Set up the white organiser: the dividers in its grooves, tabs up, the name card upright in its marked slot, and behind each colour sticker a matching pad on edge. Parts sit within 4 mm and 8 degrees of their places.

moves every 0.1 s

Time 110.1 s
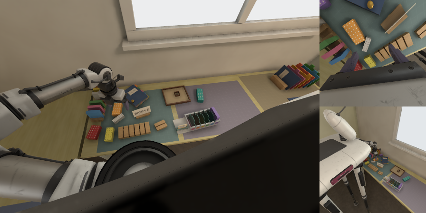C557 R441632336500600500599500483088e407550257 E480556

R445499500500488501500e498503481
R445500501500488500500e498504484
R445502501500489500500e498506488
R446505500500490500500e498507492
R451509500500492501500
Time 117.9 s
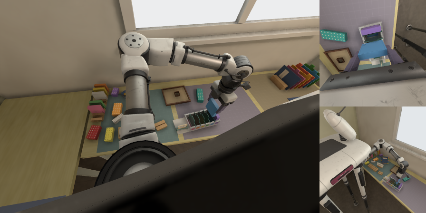C557 R570625334500600499526500404072e480553335 E480556

R513513500501502500497
R504508500
R501504500
hold
R500500500500500500497
R499500500500500500497
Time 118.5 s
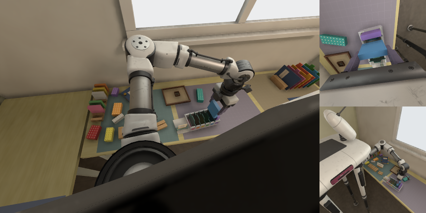C557 R572628334500600500526500403072e484556336 E480556

R499500500500500500497
R500500500500500500497
R500499500500500500497
R500499500500500500497
R500499500500500500497
R500499500500500500497
R500499500500500500497
R500500500500500500497
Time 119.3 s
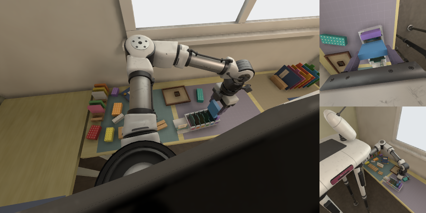C557 R572628334500600500525500403072e483555336 E480556

R500500500500500500497
R500504500500500500497
R500511500500500500497
R499519500
R500526499e502512503
R500529499e503513503
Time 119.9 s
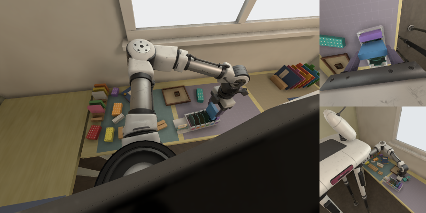C557 R572636334500600500526500403072e484560337 E480556

R500527500e504511502
R499524500
R500519500
R500513500500500500497
R500509500500500500497
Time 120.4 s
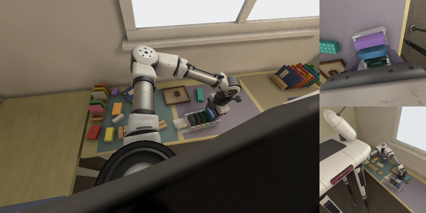C557 R572647334500600500526500403072e486565338 E480556

R500504500500500499497
R500501500500500499497
R500501499500500500500
R500501499500500500497
R500501499500500500497
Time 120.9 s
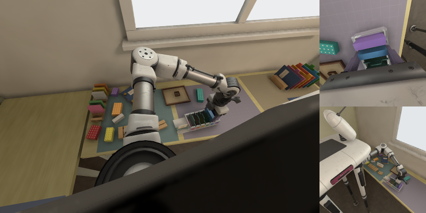C557 R572648334500600500525500403072e485566338 E480556

R500501500500500500497
R500501500500500500497
R500501500500500500497
R500501500500500500497
R500501500500500500497
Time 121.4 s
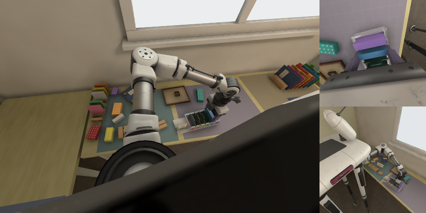C557 R572648334500600500525500403072e485566338 E480556

R500501499500500500516
hold
hold
hold
R500501500
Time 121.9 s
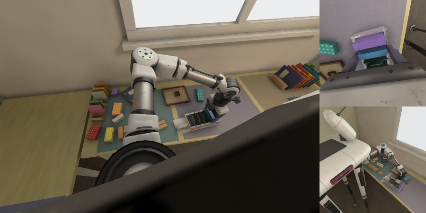C557 R572648334500600500525500403088e485566338 E480556

hold
R500498500
R500491500
R500482500
R498474501e495483497
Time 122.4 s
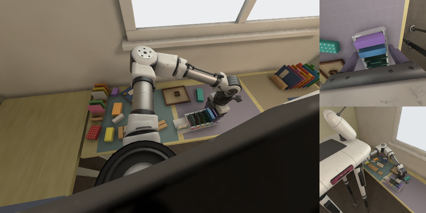C557 R572644334500600500525500403088e485564337 E480556

R491470502500499500500
R476473503500496500500
R460480504500493500500
R450488506499491500500e451487486
R447493506499490500500
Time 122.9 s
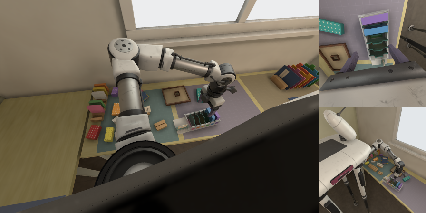C557 R557632335501600500534500406088e469556333 E480556

R446497507500489501500
R446498506500488501500e451493476
R446499506500488500500e452493472
R445499506500487500500e453495469
R445499507500486500500e457497467
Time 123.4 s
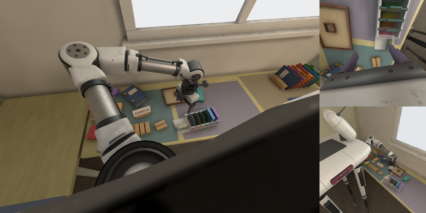C557 R528632339500600500553500415088e442553319 E480556

R446500507500486500500e460496465
R446500507500486500500e463497463
R446500506500485501500e466497462
R446500506499485501500e470497462
R445499506499485500500e473498461
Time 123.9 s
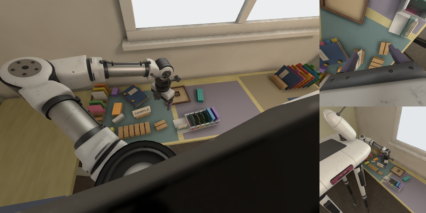C557 R499632342500600500574500433088e423551300 E480556

R445499507500485500500e476499461
R446500506500485501500e479500463
R446500507500485501500e483500466
R446500507500485500500e486499467
R445500506500485500500e488500469
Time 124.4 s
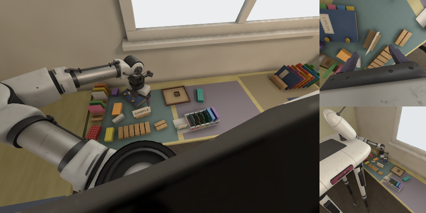C557 R470631346500600500590500455088e412551280 E480556

R445500506500485501500e490501472
R446500507500485501500e492502476
R446500507500486500500e494503480
R445500507500486500500e495503483
R445500506500487501500e496503486
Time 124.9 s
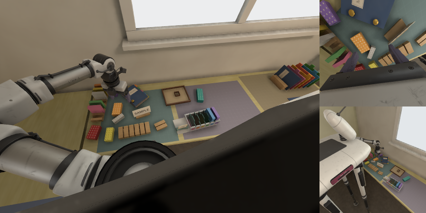C557 R441631349501600500598499481088e408553268 E480556

R446500506500488501500e497504490
R446501506500488500500e497505492
R445503507500489500500e497508495
R446506507500490501500e498508499
R452510506500491501500
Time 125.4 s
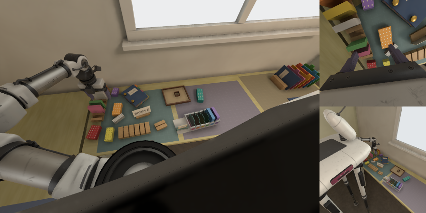C557 R412632352501600500600499502088e406556264 E480556

R460514505500493501500
R475515503
R488513502500498500500
R497508501
R500504500
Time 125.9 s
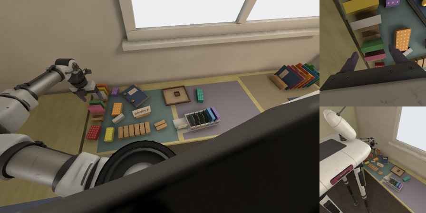C557 R400638354501600499600499509088e405562266 E480556

hold
R500500500
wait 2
R500505500
R500511500
R500516500e500504503
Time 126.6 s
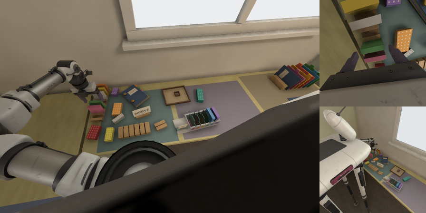C557 R400641354500600500600500509088e405563266 E480556

R500517500e500504502
R501514500e500505501
R501509500e499507499
R500504500e500502499
Re500499499
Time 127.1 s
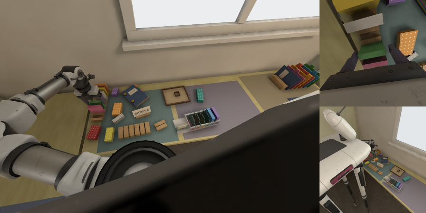C557 R400647354500600500600500509088e405566267 E480556

hold
R500500500500500500497
R500501500500500500497
R500500500500500500497
R500499500500500500497
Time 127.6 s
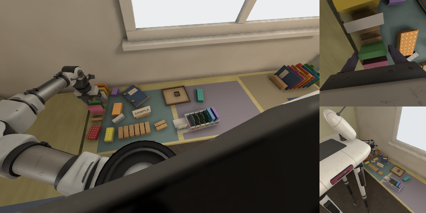C557 R400647354500600500600500509085e405566267 E480556

hold
R500500500500500500497
hold
R500500500500500500497
R500500500
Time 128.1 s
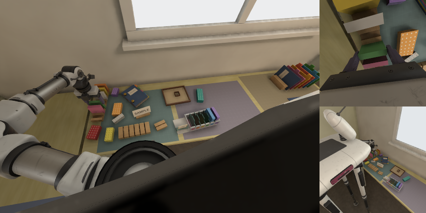C557 R400647354500600500600500509076e405566267 E480556

R500500500500500500497
hold
R500500500500500500497
hold
R500500500500500500497
R500500500500500500497
R500500500500500500497
R500500500500500500497
R500500500500500500497
R500500500500500500497
R500500500500500500497
R500500500500500500497
R500501500500500500497
R500501500500500500497
R500501500500500500497
R500501500500500500497
R500501500500500500497
hold
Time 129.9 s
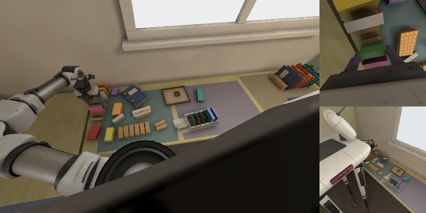C557 R400647354500600500600500509072e405566267 E480556

R500496500500500500497
R500488500
R501473500500501500497
R504458500500501500497e503477496
R514452498500502500497e504472493
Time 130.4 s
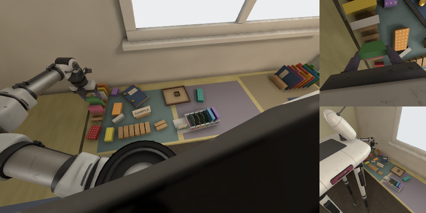C557 R401637353500600500600500508072e406560266 E480556

R528455496500504500497e504474491
R540465495500507500500e504478492
R549477494500509500500e504482495
R554487493500511499500e504486499
R556493492500512499500e504490503
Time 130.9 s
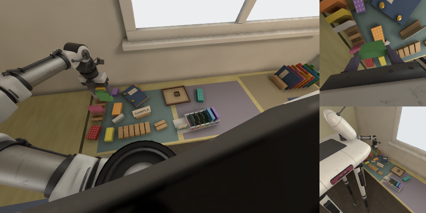C557 R425620350500600500600500492072e408549263 E480556

R557497493500513499500e504493508
R557499493500514500500e503498511
R557500493500515500500e499511514
R556500492500515499500e500513518
R557500493500516499500
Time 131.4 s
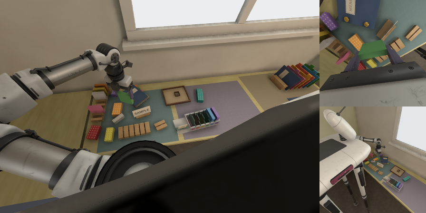C557 R455620346500600500594500467072e409550269 E480556

R557499493500516500500
R557500492500516500500e510498529
R556500492500516499500e514496532
R556500493500517499500e516497535
R556499493500517500497e519499538
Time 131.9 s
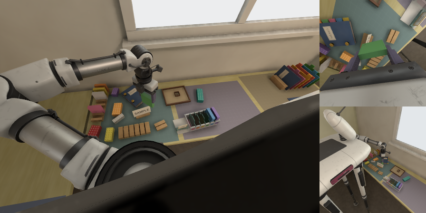C557 R485620342500600500580500440072e415549285 E480556

R556499492500516500500e523499540
R556500492500516500500e526499541
R556500492500516499500e530499541
R557500493499516499497e533500541
R557500493500516500497e538501541
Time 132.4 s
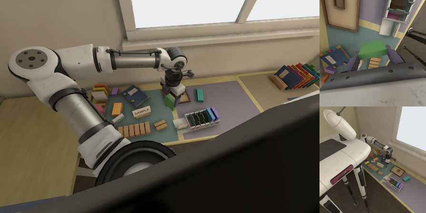C557 R515620339500600500559500419072e430548306 E480556

R556500493500515500497e542501539
R556500492500514500500e544501536
R556500492500513499500e547502533
R557502492500513499497e549503530
R556504493500512500497e552504527
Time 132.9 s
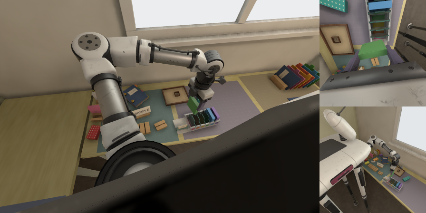C557 R546620334500600500537500407072e454549325 E480556

R553507493500511500497e551506523
R549511494500509499497e547508518
R537514495500506499497
R521515497500503500497
R509512499500501500497
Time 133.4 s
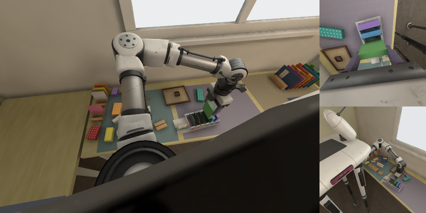C557 R564627332499600500526500403072e476553334 E480556

R503507500501501499497
R500502500500500499497
R499500500500500500500
R499500500500500500497
R500500500500500500497
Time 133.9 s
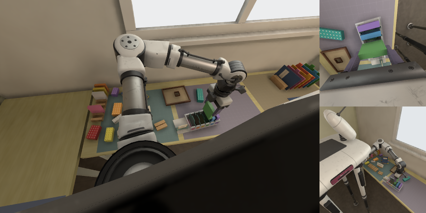C557 R565628332500600500525500403072e476554334 E480556

hold
R500504500500500500497
R498511500500499500497
R498519500
R499525500e502511503
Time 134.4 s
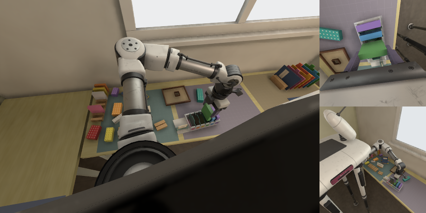C557 R564634332500600500526500404072e476557335 E480556

R500528499e504511503
R500527499e504512503
R500523500e503513503
R500519500e503510502
R500514500
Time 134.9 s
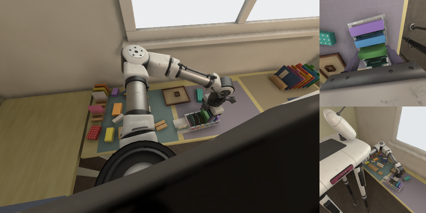C557 R564646332500600500526500404072e478563336 E480556

R500509500500500500497
R500504500500500500497
R500501499500500500497
hold
hold
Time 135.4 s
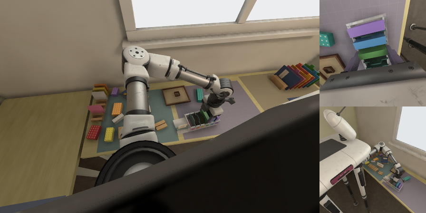C557 R564648332500600500526500404072e478564337 E480556

hold
hold
R500501500500500500516
hold
hold
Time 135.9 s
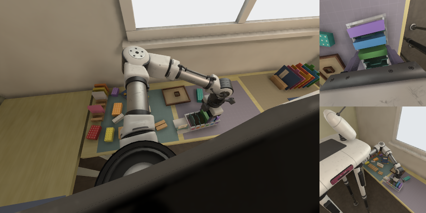C557 R564648332500600500526500404072e478564337 E480556

hold
hold
hold
R500496500
R500488500
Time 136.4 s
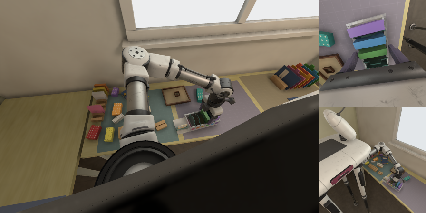C557 R564647332500600500526500404088e478564337 E480556

R497481501
R494476502
R483477506500497500500e481484493
R466482510500494500500e466484488
R454488513500492500500e455488484
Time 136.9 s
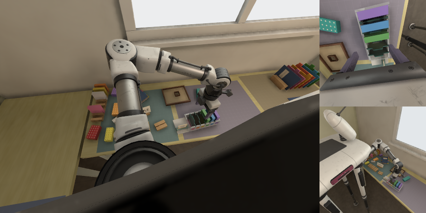C557 R554636335500600500532500405088e469557333 E480556

R449493515500490500500e452493481
R448496516500489500500e453494478
R448497515500489500500e455495475
R448498515500488500500e457496473
R448498515499487500500e461497472
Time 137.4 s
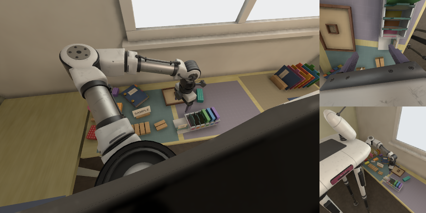C557 R529634342501600501548500412088e444554321 E480556

R448499516499487501500e463496471
R448499516500487501500e466497470
R448499516500486501500e468496469
R448498515500485500500e473498470
R448498515500485500500e475499470
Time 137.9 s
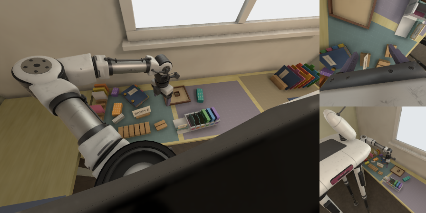C557 R499633351501600500571499429088e427553305 E480556

R448499515500485500500e479499472
R447499516500485501500
R447499516500485501500
R448499515500485501500
R448499515500485500500e489500481
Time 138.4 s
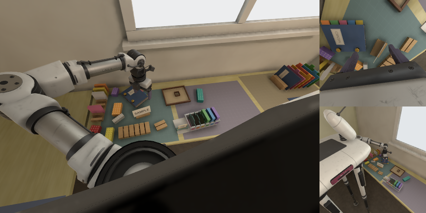C557 R471633359500600500587500451088e417554292 E480556

R448499516500485500500e491499483
R447499516500486501500e492501485
R448499515500486501500e494503489
R448499515500486500500e495503491
R448499515500486500500
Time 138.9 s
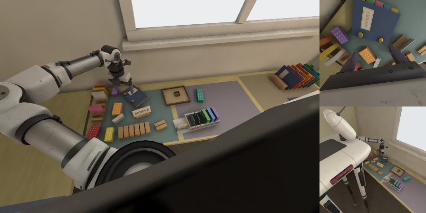C557 R446632366501600500596499473088e413555285 E480556

R448499515500487501500
R448499516500488501500
R448499516500488501500e501505504
R448501515500488501500e502506507
R448503516501489501500e503508510
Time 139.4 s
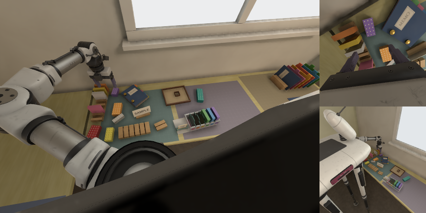C557 R415632375500600499600500498088e413559286 E480556

R450507515501491500500
R455511513500493500500
R467514510500494501500
R482514506
R493511503
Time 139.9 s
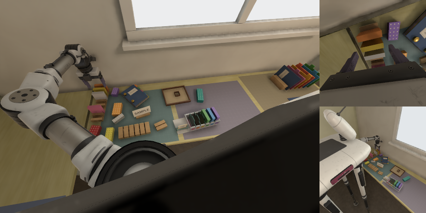C557 R398637380500600500600500509088e415566292 E480556

R498506501
R500503501500500500500
hold
hold
hold
R501506500
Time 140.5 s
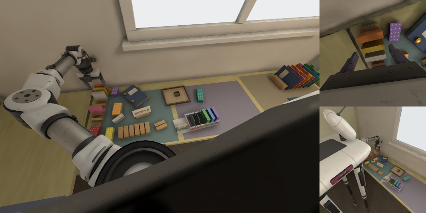C557 R398639380500600500600500509088e415568293 E480556

R501512500
R501517500
R500518500e501505503
R500515500e501504502
R500509500
